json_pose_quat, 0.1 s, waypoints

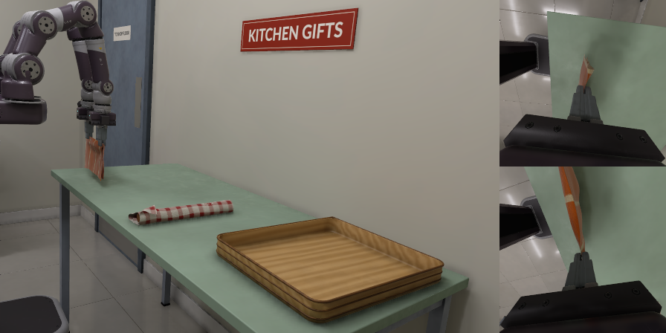R 348 -103 176, 0 0 -100, 100 -1 0, 2. L 348 98 177, 0 0 -100, 100 -1 0, 2. Base. Camera -131 -1811 444, 57 80 -18, 82 -57 8
{"right": {"position": [0.348, -0.103, 0.176], "rotation": [0.003, -0.711, -0.703, 0.000], "gripper": 0.002}, "left": {"position": [0.348, 0.098, 0.177], "rotation": [0.000, 0.712, 0.702, -0.002], "gripper": 0.002}, "base": [0.000, 0.000, 0.000]}

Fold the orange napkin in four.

{"right": {"position": [0.363, -0.103, 0.164], "rotation": [0.005, -0.711, -0.704, 0.003], "gripper": 0.000}, "left": {"position": [0.363, 0.098, 0.164], "rotation": [-0.003, 0.713, 0.701, -0.003], "gripper": 0.001}, "base": [0.000, 0.001, 0.000]}
